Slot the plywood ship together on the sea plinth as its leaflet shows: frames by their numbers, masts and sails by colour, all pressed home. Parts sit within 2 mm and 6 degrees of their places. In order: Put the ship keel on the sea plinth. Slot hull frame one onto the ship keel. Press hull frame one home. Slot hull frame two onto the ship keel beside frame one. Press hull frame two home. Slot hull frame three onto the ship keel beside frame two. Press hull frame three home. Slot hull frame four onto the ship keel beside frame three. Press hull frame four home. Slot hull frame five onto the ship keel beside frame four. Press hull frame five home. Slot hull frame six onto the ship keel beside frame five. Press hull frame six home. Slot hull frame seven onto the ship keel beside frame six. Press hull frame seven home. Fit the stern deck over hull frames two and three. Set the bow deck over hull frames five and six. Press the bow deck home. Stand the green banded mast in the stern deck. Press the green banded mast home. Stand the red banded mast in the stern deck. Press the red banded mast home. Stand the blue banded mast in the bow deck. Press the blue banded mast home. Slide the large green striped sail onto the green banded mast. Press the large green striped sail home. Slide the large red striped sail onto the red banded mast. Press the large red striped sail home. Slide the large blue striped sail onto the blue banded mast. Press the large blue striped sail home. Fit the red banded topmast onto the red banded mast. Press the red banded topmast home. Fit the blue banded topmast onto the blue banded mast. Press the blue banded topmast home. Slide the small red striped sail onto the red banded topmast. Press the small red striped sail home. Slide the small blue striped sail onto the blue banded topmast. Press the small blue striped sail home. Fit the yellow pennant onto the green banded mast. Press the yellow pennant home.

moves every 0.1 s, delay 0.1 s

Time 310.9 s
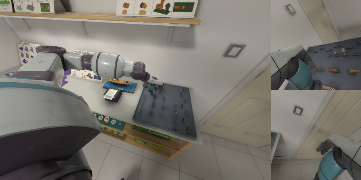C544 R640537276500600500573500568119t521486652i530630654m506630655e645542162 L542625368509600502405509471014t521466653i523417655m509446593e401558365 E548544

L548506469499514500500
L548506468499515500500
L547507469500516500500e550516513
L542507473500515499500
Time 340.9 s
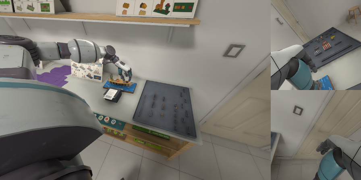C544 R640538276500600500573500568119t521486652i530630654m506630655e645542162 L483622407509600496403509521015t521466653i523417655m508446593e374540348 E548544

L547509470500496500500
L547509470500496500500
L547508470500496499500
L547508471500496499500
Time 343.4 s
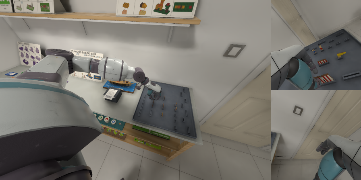C544 R640537275500600500573500568119t521486652i530630654m506630655e645542162 L537643374509600498401509505004t521460653i524425655m508446593e399559364 E548544

L500500500t500496500
Lt500496500i500504500
Lt500496500i500504500
Lt500496500i500504500
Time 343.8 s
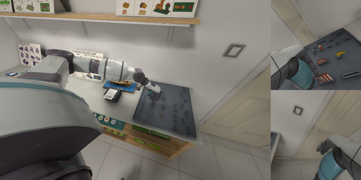C544 R640537275500600500573500568119t521486652i530630654m506630655e645542162 L537643374509600498401509505000t522455653i524430655m508446593e400559364 E548544

Lt500496500i501505500
Lt499500500i501502500
Lt500497499i501504499m501500499
Lt501495498i501505498m501501496
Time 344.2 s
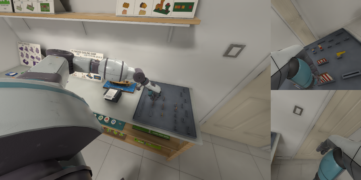C544 R640537275500600500573500568119t521486652i530630654m506630655e645542162 L537643374509600498401509505000t521453653i525432656m508446593e399559364 E548544

hold
Lt501494498i501506498m500500496
L500499500i500506498m500500496
L500496500m500500496
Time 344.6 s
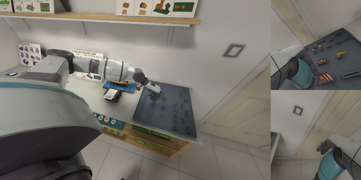C544 R640537275500600500573500568119t521486652i530630654m506630655e645542162 L537643374509600498401509505000t522452653i525433655m509446588e399559364 E548544

L500491500m500500496
L500487500
L499484501m500499497
L496477503
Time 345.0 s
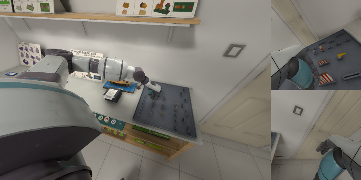C544 R640537275500600500573500568119t521486652i530630654m506630655e645542162 L537640374509600498401509505000t522452653i525433655m509446584e399558364 E548544

L491469507
L481465515
L471467522
L463474528500499500500
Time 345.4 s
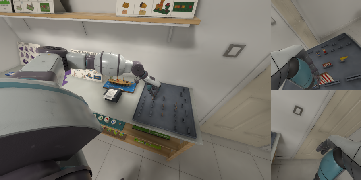C544 R640537275500600500573500568119t521486652i530630654m506630655e645542162 L531627378509600498401509505000t522452653i525433655m509445582e391552360 E548544

L459481531
L457486533
L457489533499499501500
L457490534
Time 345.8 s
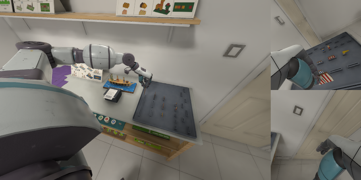C544 R640537275500600500573500568119t521486652i530630654m506630655e645542162 L514619390509600498401509504000t522452653i525433655m509445582e380545353 E548544

L457490534
L456490533500499500500
L456490533
Re500500499 L457490533500499501500e488494489
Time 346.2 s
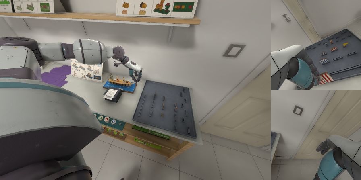C544 R640537275500600500573500568119t521486652i530630654m506630655e645542162 L496615403509600498400510503000t522452653i525433655m509445582e373539347 E548544

L457490533500499501500
L457490533
L456491533500499501500
L457491534
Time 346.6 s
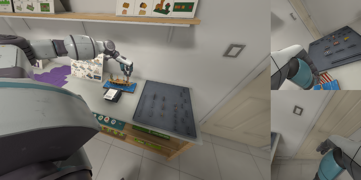C544 R640537275500600500573500568119t521486652i530630654m506630655e645542162 L478610417509600498400509502000t522452653i525433655m509445582e370538344 E548544

L457491533500499501500
L461492530500499501500
L466495526
L476501518500499501500
